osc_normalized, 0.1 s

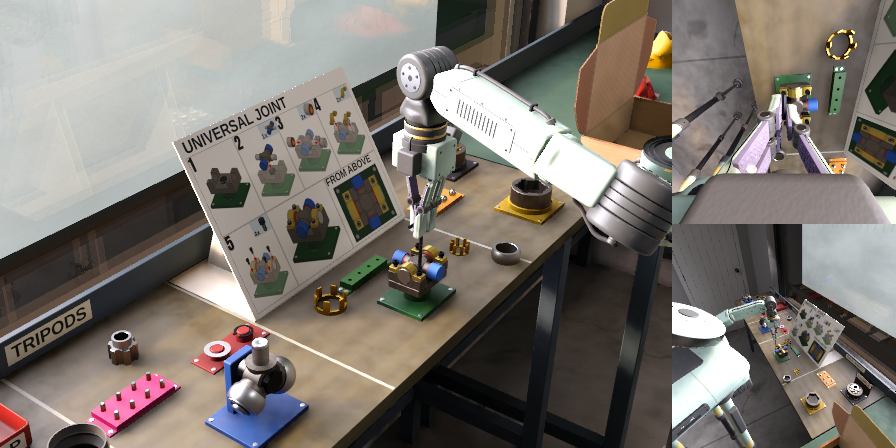R 620 101 172, 0 0 -100, 87 -50 0, 4. Base. Camera 497 1368 876, 17 -86 -49, -98 -20 0

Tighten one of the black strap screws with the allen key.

[-0.002, -0.001, 0.000, 0.000, -0.003, 0.279, 1.00, 0.000, 0.000, 0.000]
